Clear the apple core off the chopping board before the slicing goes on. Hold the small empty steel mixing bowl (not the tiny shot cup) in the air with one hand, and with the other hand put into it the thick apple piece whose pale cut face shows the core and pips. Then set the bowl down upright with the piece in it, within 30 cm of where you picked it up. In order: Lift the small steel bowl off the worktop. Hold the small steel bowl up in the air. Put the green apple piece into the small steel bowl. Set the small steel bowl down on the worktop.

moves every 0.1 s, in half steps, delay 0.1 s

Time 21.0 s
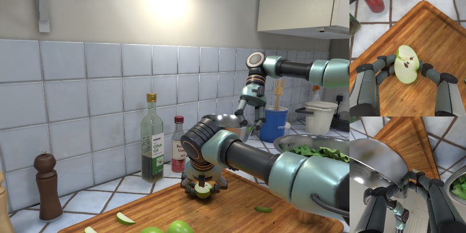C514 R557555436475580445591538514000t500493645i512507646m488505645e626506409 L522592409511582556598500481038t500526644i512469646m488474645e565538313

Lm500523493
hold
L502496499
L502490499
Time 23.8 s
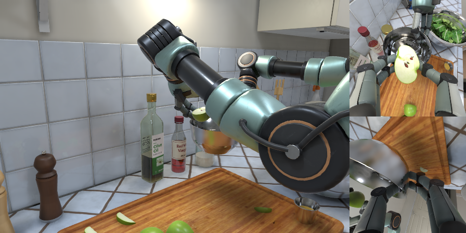C514 R547555427475580445591538515000t500493645i512507646m488505646e621504405 L520537411544571555582494443037t500526644i512470646m488474645e543525321

R480496477 L524530543496506506500
R493496485 L521544533494502508500
L518550522493502511500
L515556514493500511500
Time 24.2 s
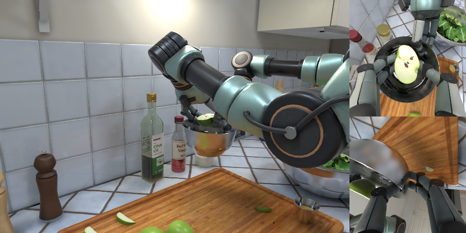C514 R542555423475580445591538515000t500493645i512507646m488505646e618502403 L525547420543576549579495439037t500526644i512470646m488474645e548522330

L512556511493500511500
L511554507493500511500
L508544506492500509500
L508532504494500506500
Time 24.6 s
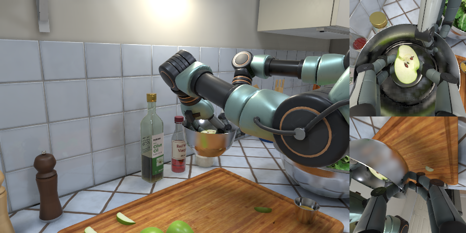C514 R542555423475580445591538514000t500493645i512507646m488505646e618502403 L526557422538581545579497439037t500526644i512470646m488474645e551522332

L505522503497498505500
L504510501
hold
hold
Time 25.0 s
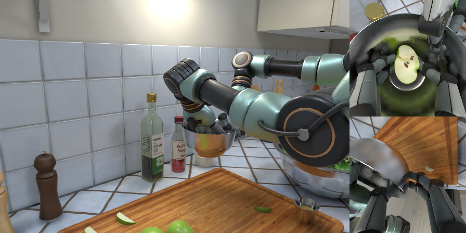C514 R542555423475580445591538514000t500493645i512507646m488505645e618502403 L527562423536583544580498440037t500526644i512470646m488474645e553523332

L501498497
hold
hold
hold
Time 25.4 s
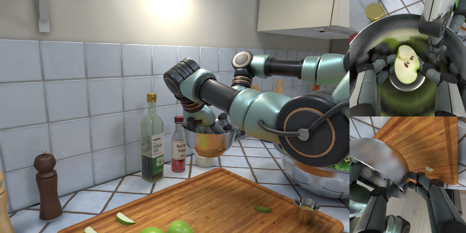C514 R542555423475580445591538514000t500493645i512507646m488505645e618502403 L527562423536582544580498440037t500526644i512470646m488474645e553523333

L503496495
hold
R505496496 L501498497
hold
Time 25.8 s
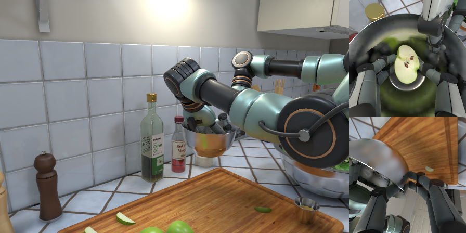C514 R542555423475580445591538514000t500493645i512507646m488505645e618502403 L527562422536583544580498440037t500526644i512470646m488474645e553523332

hold
Lt500484495i500515496m500512497
Lt500499500i500501500m500501500
Lt500501500i500499500m500499500
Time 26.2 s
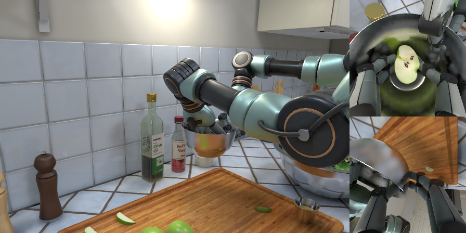C514 R542555423475580445591538514000t500493645i512507646m488505645e618502403 L527562422536583544580498440038t500527644i512470646m488474645e553523332

Lt500502500i500497500m500497500
Lt500502500i500496500m500496500
Lt500505500i500495500m500493500
Lt500506501i500497500m500491501
